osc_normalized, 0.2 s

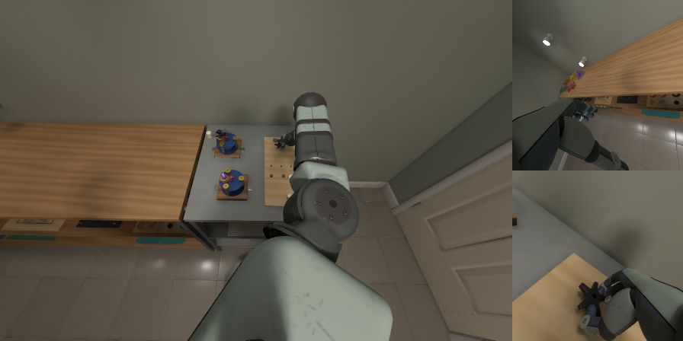R 370 -671 26, 22 13 -97, 48 -87 0, 11, tips 15 22 90, 14 54 92, 5 37 55, -8 35 49. L 511 276 422, 0 0 -100, -100 0 0, 81, tips 13 10 103, 18 -89 104, 3 -89 105, -11 -90 102. Base. Head -54 55. Camera 96 -60 733, 33 -46 -82, -81 -59 0

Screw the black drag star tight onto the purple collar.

[0.021, 0.081, 0.095, -0.002, 0.003, 0.111, 0.82, 0.000, 0.000, 0.000, 0.000, 0.000, 0.000, 0.000, 0.000, 0.000, 0.000, 0.000, 0.000, 0.000, 0.000, 0.000, 0.000, 0.000, 0.000, -1.00, 0.000, 0.000, 0.000, 0.000, 0.000, 0.000, 0.000, 0.000, 0.000, 0.000, 0.000, 0.000, 0.000, 0.000, 0.000, 0.000, 0.000]
